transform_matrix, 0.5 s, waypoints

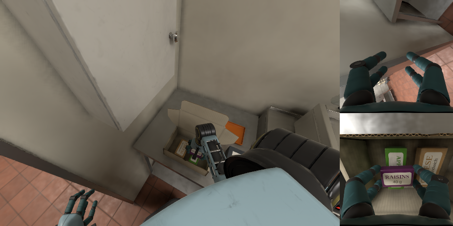R 281 -315 65, 0 0 -100, 86 50 0, 63, tips 19 -38 130, 19 41 131, -19 42 131, -19 -37 131. L 332 200 156, 72 -38 -58, -51 26 -82, 40, tips 19 28 131, 19 -28 131, -19 -28 131, -19 28 131. Base. Head -31 50. Camera 117 -39 754, 54 -33 -77, -52 -85 0
right matrix: -0.505 0.863 -0.002 0.281 0.863 0.505 0.001 -0.315 0.002 -0.001 -1.000 0.065; gripper: 0.063; thumb: 0.019 -0.038 0.130; index: 0.019 0.041 0.131; middle: -0.019 0.042 0.131; ring: -0.019 -0.037 0.131
left matrix: -0.464 -0.514 0.722 0.332 -0.886 0.263 -0.382 0.200 0.006 -0.817 -0.577 0.156; gripper: 0.040; thumb: 0.019 0.028 0.131; index: 0.019 -0.028 0.131; middle: -0.019 -0.028 0.131; ring: -0.019 0.028 0.131
base: 0.000 0.000 0.000
head: -0.549 0.881

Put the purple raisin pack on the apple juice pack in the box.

right matrix: -0.505 0.863 0.004 0.281 0.863 0.505 0.000 -0.315 -0.002 0.004 -1.000 0.058; gripper: 0.073; thumb: 0.019 -0.044 0.131; index: 0.019 0.047 0.131; middle: -0.019 0.048 0.131; ring: -0.019 -0.043 0.131
left matrix: -0.464 -0.514 0.722 0.332 -0.886 0.263 -0.382 0.200 0.007 -0.817 -0.577 0.156; index: 0.019 -0.029 0.131; middle: -0.019 -0.029 0.131; ring: -0.019 0.029 0.131
head: -0.547 0.880
